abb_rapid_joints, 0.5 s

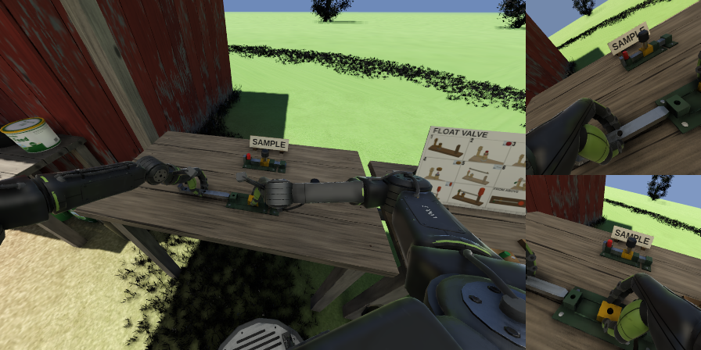R joints 64 45 -83 118 -155 78 -63, 505 -126 33, 22 36 -91, 86 -51 1, 24, tips 15 25 124, 23 64 126, 6 65 125, -10 43 56, -22 42 51. L joints 94 24 -118 74 95 -28 27, 607 56 28, -9 -16 -98, -88 47 0, 15, tips 15 -31 124, 24 -61 126, 6 -61 125, -10 -43 55, -22 -42 50. Torso joints 412. Base. Head -18 43. Camera 103 -26 536, 69 -23 -68, -31 -95 0
T_ROB_R: MoveAbsJ [64.1,44.8,-82.9,118.3,-154.9,77.9,-63.2], vmax, fine, tool0;
T_ROB_R: g_MoveTo 24.3;
T_ROB_R: Set_thumb [14.8,25.4,124.1];
T_ROB_R: Set_index [23.1,64.5,125.5];
T_ROB_R: Set_middle [6.4,64.9,125.5];
T_ROB_R: Set_ring [-10.2,43.0,55.5];
T_ROB_R: Set_little [-22.1,42.1,50.6];
T_ROB_L: MoveAbsJ [94.4,24.1,-117.9,74.5,95.0,-28.2,27.2], vmax, fine, tool0;
T_ROB_L: g_MoveTo 14.8;
T_ROB_L: Set_thumb [15.5,-31.2,124.1];
T_ROB_L: Set_index [23.8,-60.8,125.5];
T_ROB_L: Set_middle [5.7,-61.1,125.4];
T_ROB_L: Set_ring [-9.8,-43.0,55.5];
T_ROB_L: Set_little [-21.8,-41.7,50.5];
Set_torso [411.8];
Set_base [0.0,0.0,0.0];
Set_head [-18.2,43.0];

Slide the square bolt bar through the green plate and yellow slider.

T_ROB_R: MoveAbsJ [64.0,44.9,-82.9,118.3,-155.1,77.9,-63.2], vmax, fine, tool0;
T_ROB_R: g_MoveTo 9.5;
T_ROB_R: Set_thumb [16.1,46.3,118.1];
T_ROB_R: Set_index [21.8,53.8,122.3];
T_ROB_R: Set_middle [5.7,55.2,121.6];
T_ROB_R: Set_ring [-10.4,43.2,55.2];
T_ROB_R: Set_little [-21.6,41.7,51.0];
T_ROB_L: MoveAbsJ [95.0,23.7,-118.5,76.5,92.5,-27.0,30.4], vmax, fine, tool0;
T_ROB_L: g_MoveTo 0.5;
T_ROB_L: Set_thumb [18.7,-50.3,117.3];
T_ROB_L: Set_index [21.8,-48.9,121.4];
T_ROB_L: Set_middle [5.4,-52.5,121.6];
T_ROB_L: Set_ring [-10.0,-42.8,55.6];
T_ROB_L: Set_little [-21.1,-40.9,51.2];
Set_base [0.1,0.0,0.0];
